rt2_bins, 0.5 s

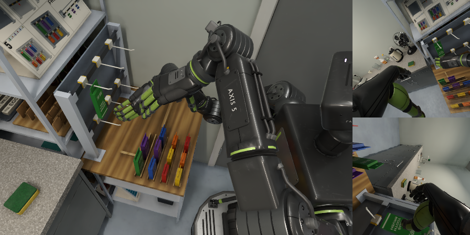R 593 -252 330, 82 -14 -55, 20 98 4, 62, tips 15 8 124, 21 85 126, 4 85 126, -13 86 122, -28 87 110. L 422 -67 583, 0 0 -100, -100 0 0, 96, tips 15 12 123, 21 -106 124, 4 -106 125, -13 -107 122, -28 -104 102. Base. Camera 418 304 1044, -2 -59 -80, -100 -2 4

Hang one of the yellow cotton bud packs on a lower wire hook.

0 61 166 73 135 129 134 90 128 128 128 128 128 128 128 128 128 128 128 128 128 128 128 128 128 128 128 128 128 0 128 128 128 128 128 128 128 128 128 128 128 128 128 128 128 128 128 128
